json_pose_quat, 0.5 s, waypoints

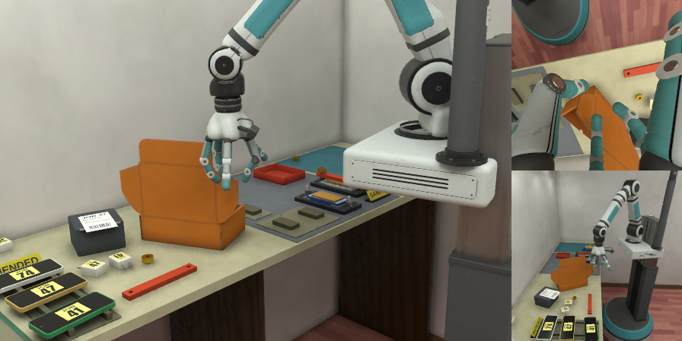R 433 225 217, 0 -1 -100, 97 23 0, 49, tips 0 -32 147, 113 -36 129, 19 26 147, -19 27 147, -113 -37 129. Base. Camera -323 1235 600, 54 -79 -28, -83 -56 -3
{"arm": {"position": [0.433, 0.225, 0.217], "rotation": [0.002, 0.622, 0.783, -0.004], "gripper": 0.049, "thumb": [0.000, -0.032, 0.147], "index": [0.113, -0.036, 0.129], "middle": [0.019, 0.026, 0.147], "ring": [-0.019, 0.027, 0.147], "little": [-0.113, -0.037, 0.129]}, "base": [0.000, 0.000, 0.000]}

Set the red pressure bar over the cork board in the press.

{"arm": {"position": [0.507, 0.367, 0.092], "rotation": [0.000, 0.752, 0.659, 0.001], "gripper": 0.048, "thumb": [0.000, -0.032, 0.146], "index": [0.113, -0.037, 0.129], "middle": [0.019, 0.026, 0.146], "ring": [-0.019, 0.026, 0.147], "little": [-0.112, -0.036, 0.129]}}
